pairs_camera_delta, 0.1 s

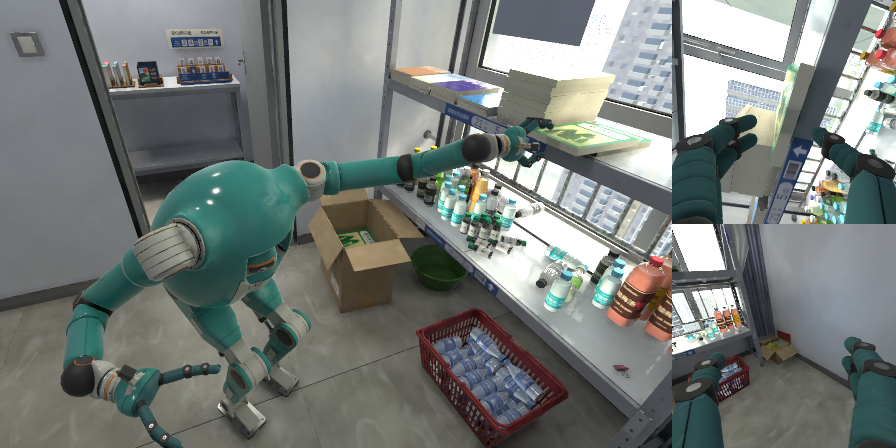R -267 341 691, 98 18 -11, -20 60 -78, 126, tips 0 -75 146, 12 74 147, -12 74 147. L 561 -226 994, 91 -17 37, 3 93 36, 60, tips 0 40 145, 12 -37 147, -12 -38 147. Base. Camera 1459, 2 -84 -54

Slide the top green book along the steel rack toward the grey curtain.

R: position x=+0 y=+0 z=+0 rotation rx=+0.0 ry=+0.0 rz=+0.1 | L: position x=+0 y=+0 z=+0 rotation rx=-22.6 ry=+4.1 rz=-9.0 grip=-1 thumb thumb_x=+0 thumb_y=+0 thumb_z=+0 index index_x=+0 index_y=+0 index_z=+0 middle middle_x=+0 middle_y=+0 middle_z=+0 | base forward=+0 left=+0 turn_left=+0.0
